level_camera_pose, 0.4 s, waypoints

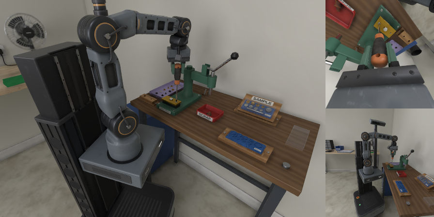R 65 279 782, -1 100 7, -99 0 -10, 32. Base. Camera 1345, -1 53 85, 100 1 0
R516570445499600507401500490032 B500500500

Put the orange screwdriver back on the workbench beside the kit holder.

R516570446494588547401500488000
